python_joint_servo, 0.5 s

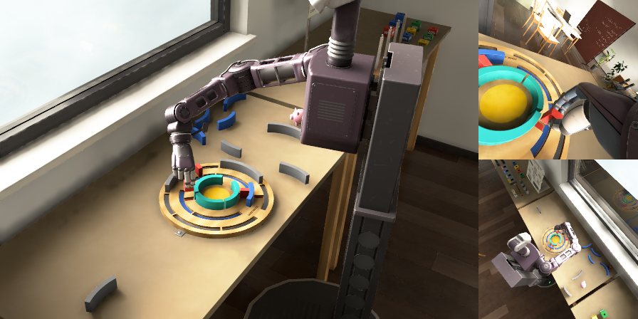R joints 68 13 -88 78 104 -63 -62, 426 103 879, -2 1 -100, -47 88 2, 9, tips 13 28 105, 20 50 106, 5 50 105, -8 33 52, -16 30 49. Torso joints 696. Base. Camera -62 1299 1847, 22 -79 -56, -96 -29 3
arm.servo_j([1.195, 0.224, -1.531, 1.363, 1.809, -1.093, -1.090])
arm.gripper.move(0.009)
arm.move_thumb(0.013, 0.028, 0.105)
arm.move_index(0.020, 0.050, 0.106)
arm.move_middle(0.005, 0.050, 0.105)
arm.move_ring(-0.008, 0.033, 0.052)
arm.move_little(-0.016, 0.030, 0.049)
torso.move(0.696)
base.move(0.000, 0.000, 0.000)

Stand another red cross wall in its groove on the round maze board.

arm.servo_j([1.126, 0.196, -1.539, 1.278, 1.782, -1.069, -1.166])
arm.gripper.move(0.000)
arm.move_thumb(0.015, 0.044, 0.099)
arm.move_index(0.019, 0.042, 0.103)
arm.move_middle(0.005, 0.044, 0.103)
